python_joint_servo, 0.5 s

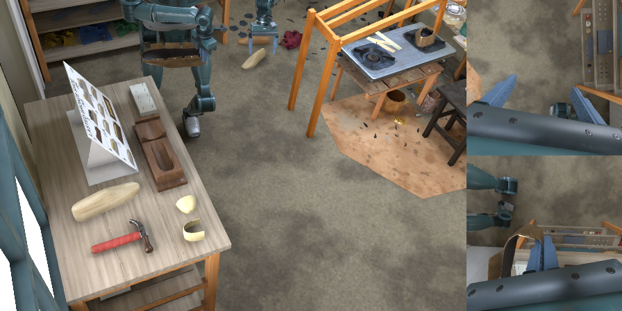R joints 100 -2 -86 66 -80 98 -49, 470 73 211, -5 -1 -100, 88 47 -5, 3. L joints 131 81 -123 125 -94 77 41, 413 341 187, 35 -2 -94, -4 -100 0, 95. Torso joints 353. Base. Camera 2031 -144 1476, -62 15 -77, 16 98 7
right.servo_j([1.739, -0.041, -1.509, 1.148, -1.395, 1.715, -0.857])
right.gripper.move(0.003)
left.servo_j([2.291, 1.410, -2.146, 2.182, -1.635, 1.349, 0.720])
left.gripper.move(0.095)
torso.move(0.353)
base.move(0.000, 0.000, 0.000)

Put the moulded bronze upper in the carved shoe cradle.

right.servo_j([1.740, -0.043, -1.509, 1.146, -1.395, 1.718, -0.858])
right.gripper.move(0.000)
base.move(0.032, 0.085, -0.131)
